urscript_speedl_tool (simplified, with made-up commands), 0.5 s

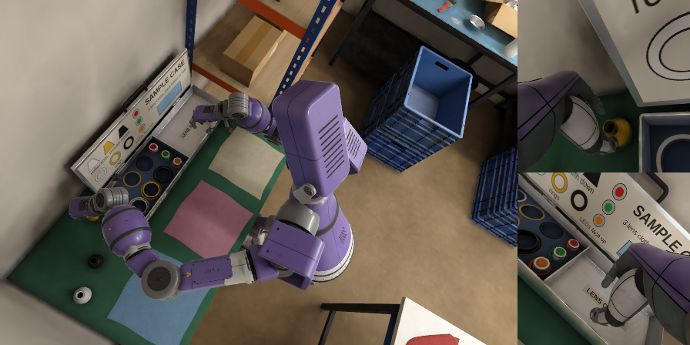R 38 1033 607, 0 100 0, -97 0 25, 22, tips 15 21 124, 15 73 125, 6 44 74, -10 40 66. L -308 1125 284, 0 100 0, 100 0 4, 24, tips 15 -20 125, 15 -74 125, 6 -43 74, -10 -40 66. Base. Camera 1175, 23 89 39, 97 -25 0

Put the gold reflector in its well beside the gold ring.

right: speedl(in_tool([0.000, 0.000, 0.000, 0.00, 0.00, 0.00]), a=5)
right: rq_move(196)
right: set_thumb([0.000, 0.000, 0.000])
right: set_index([0.000, 0.000, 0.000])
right: set_middle([0.000, 0.000, 0.000])
right: set_ring([0.000, 0.000, 0.000])
left: speedl(in_tool([-0.001, 0.001, 0.019, 0.00, 0.00, 0.00]), a=5)
left: rq_move(200)
left: set_thumb([0.000, -0.004, 0.001])
left: set_index([0.000, -0.001, -0.001])
left: set_middle([0.000, 0.000, 0.001])
left: set_ring([0.000, 0.000, 0.000])
set_base([0.000, 0.000, 0.000])
